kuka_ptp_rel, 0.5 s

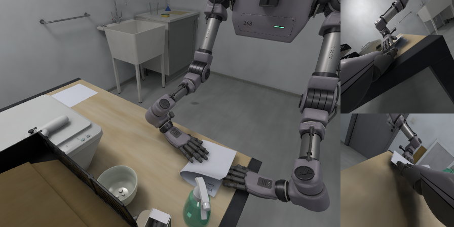R joints 22 -1 67 54 -88 -88, 490 -89 717, -1 31 -95, 5 95 31, 30, tips 55 104 74, 30 144 97, 5 153 102, -20 145 98, -44 123 85. L joints 26 8 55 66 -86 -98, 504 162 701, 4 -37 -93, -6 93 -37, 30, tips 55 -104 74, 30 -143 97, 5 -154 102, -20 -145 97, -44 -122 85. Torso joints 444. Base. Camera 966 171 1347, -64 -47 -61, -59 81 -1

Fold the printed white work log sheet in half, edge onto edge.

R: PTP_REL {A1 2.35, A2 0.12, A3 -5.88, A4 0.22, A5 1.05, A6 -2.10}
R: GRIP(29.3)
L: PTP_REL {A1 -0.06, A2 0.03, A3 0.10, A4 0.01, A5 -0.03, A6 0.04}
L: GRIP(14.8)
L: SET_index({index_x 0.0, index_y -0.6, index_z 0.9})
L: SET_middle({middle_x 0.0, middle_y -1.3, middle_z -1.6})
